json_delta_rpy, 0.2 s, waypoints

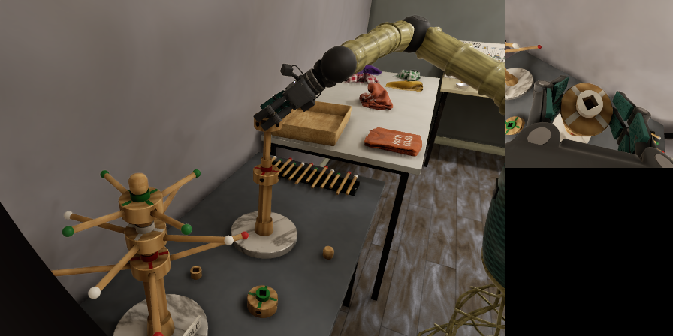R 770 74 419, 73 24 -65, 31 -95 0, 77. Camera 330 903 756, 44 -76 -47, -86 -51 2

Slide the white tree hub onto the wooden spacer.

{"arm": {"position": {"x": 0.2, "y": -0.3, "z": -34.2}, "rotation": {"roll": 0.1, "pitch": 0.0, "yaw": 0.0}, "grip": 0.60}}
